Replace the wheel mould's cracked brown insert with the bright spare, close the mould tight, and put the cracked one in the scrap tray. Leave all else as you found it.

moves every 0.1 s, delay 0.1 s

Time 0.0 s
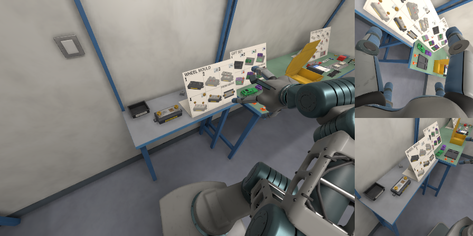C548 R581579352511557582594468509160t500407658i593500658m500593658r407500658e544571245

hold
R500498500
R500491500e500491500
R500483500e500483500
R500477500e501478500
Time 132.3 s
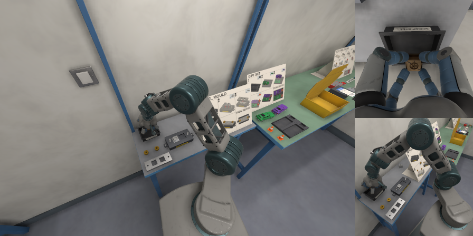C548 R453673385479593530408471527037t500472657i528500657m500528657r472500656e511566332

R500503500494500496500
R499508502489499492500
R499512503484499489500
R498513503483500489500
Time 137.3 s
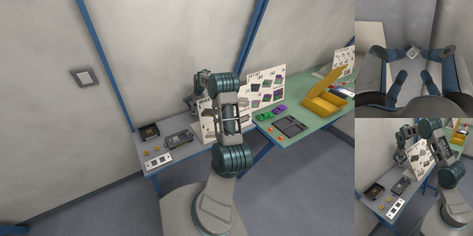C548 R534671429499599516529485595052t500464658i535500657m500535658r465500658e544574355

hold
R500504501497500500500
R500511503493500500500
R500520504490500500500
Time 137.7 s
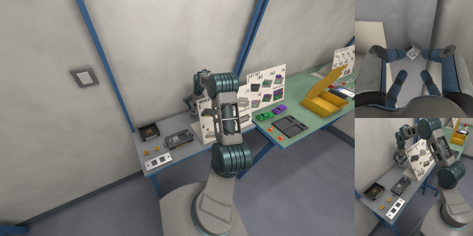C548 R534673430499599511529489595052t500464658i535500657m500535658r465500658e544576358

R499526504489500499500
R500526503492500499500
R500522501
R501515500
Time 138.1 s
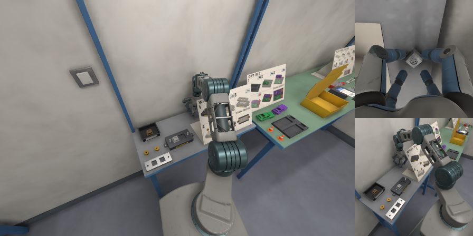C548 R534684430500600500529500596052t500464658i535500657m500535658r465500658e542587366

R501509500e503507501
hold
R500501500
hold
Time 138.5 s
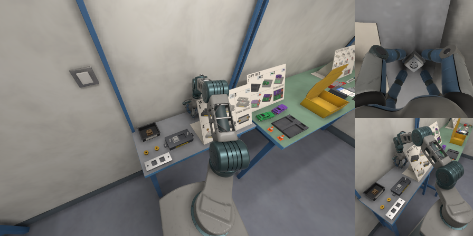C548 R534686430500600500529500596052t500464658i535500657m500535658r465500658e542588366

hold
hold
Rt500513500i488500500m500488500r512500500
hold
Rt500513500i488500500m500488500r513500500
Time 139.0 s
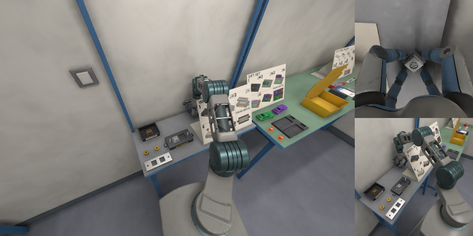C548 R534686430500600500529500596042t500470658i531500658m500531658r469500658e542588366

Rt500504499i496500499m500496499r505500499
Rt500506497i492500496m500491496r509500496
Rt500509495i487500493m500486493r513500493
R500497500t500510495i486500493m500485493r514500493
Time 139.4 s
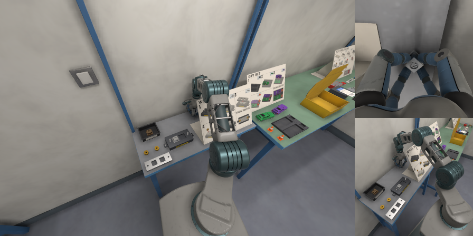C548 R534686430500600500529500596026t500478657i523500657m500523657r478500657e542588366

R500492500
R498487498i487500494r514500493
R495483497t500509496i486500494
R487484492t500510495i485500493m500484492r515500492
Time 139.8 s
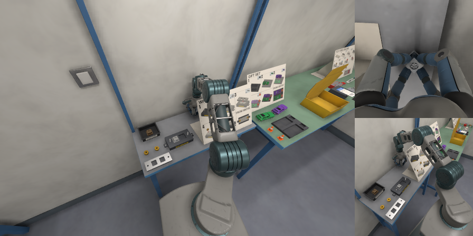C548 R534682430500600500529499596025t500478657i522500656m500522656r478500656e542586364

R477490486
R468496481r515500493
R462499477
R459499475
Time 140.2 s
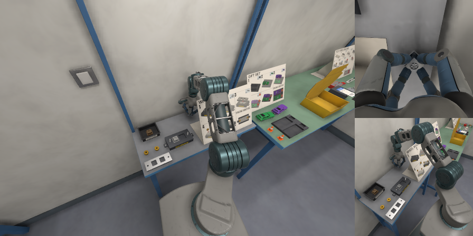C548 R523679424500600501529499596024t500479656i522500656m500522656r479500656e536580360

R457499474
R460500473
R466501471
R476504470
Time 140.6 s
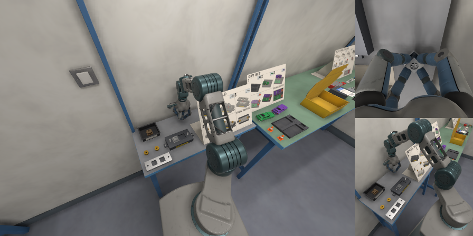C548 R506679412501600501529499596024t500479656i522500656m500522656r479500656e527574354

R487507471499500501500
R495509478
R500509489
R500509496
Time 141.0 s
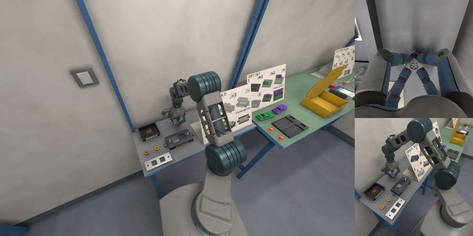C548 R501683401500600500529500596024t500479656i522500656m500522656r479500656e526572351

R500507499
R500505500
R501503500
hold
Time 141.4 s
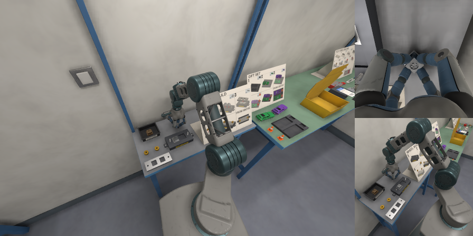C548 R501685401500600500529500596024t500479656i522500656m500522656r479500656e525573352

R500500500
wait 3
Rt500507497i489500495m500488495r511500495
Rt500502499i496500498m500496498r504500498
Rt500499500i501500500m500501500r499500500
Rt500497500i503500500m500503500r497500500
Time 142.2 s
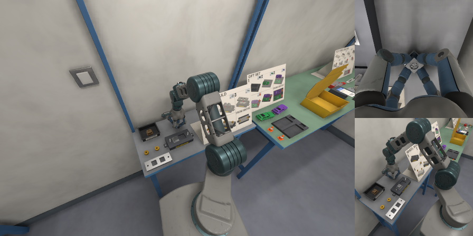C548 R501686401500600500529500596026t500478657i523500656m500523657r478500657e525574352

Rt500495500i505500500m500505500r495500500
Rt500487500i513500500m500512500r488500500
Rt500489501i510500501m500510501
Rr492500501
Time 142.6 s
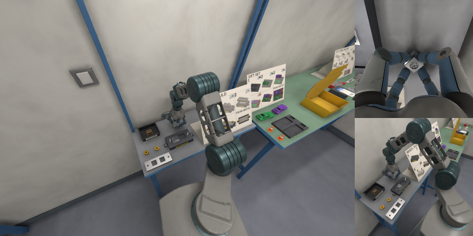C548 R501686401500600500529500596043t500469657i531500656m500530657r470500657e525573352

hold
hold
R500500500500499500500m500501500
R500500500500495500500
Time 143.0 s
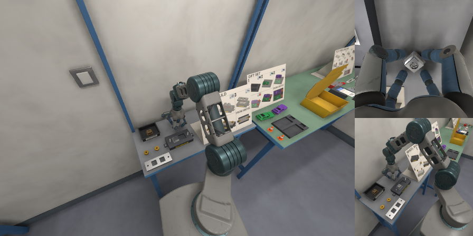C548 R501686401500600500528500596051t500464658i535500657m500535658r465500658e525573352

R500499500500488500500
R500499500500476500500e504503498
R500499500501466500500
R500500500500461500500
